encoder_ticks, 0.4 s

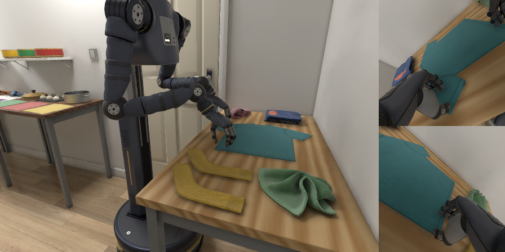R joints -10 12 -29 116 -14 -69 34, 397 -109 833, 0 0 -100, 100 0 0, 34, tips 15 22 124, 21 71 125, 4 72 125, -12 72 122, -28 74 109. L joints -28 12 -19 126 -14 -61 25, 324 153 833, 0 0 -100, -100 0 0, 34, tips 15 -22 124, 21 -71 125, 4 -71 125, -12 -72 122, -28 -74 109. Torso joints 812. Base. Camera 569 -894 1172, -35 88 -32, 93 37 -2
1931,2186,1718,3365,1884,1260,2430,34,15,22,124,21,71,125,4,72,125,-12,72,122,-28,74,109,1724,2183,1831,3482,1885,1351,2337,34,15,-22,124,21,-71,125,4,-71,125,-12,-72,122,-28,-74,109,812,0,0,2048

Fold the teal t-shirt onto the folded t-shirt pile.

1921,2187,1720,3351,1870,1290,2444,34,15,22,124,21,70,125,4,72,125,-12,73,122,-28,74,109,1715,2183,1833,3466,1877,1387,2346,34,14,-22,125,21,-72,125,4,-72,125,-12,-72,122,-28,-74,109,812,0,0,2048
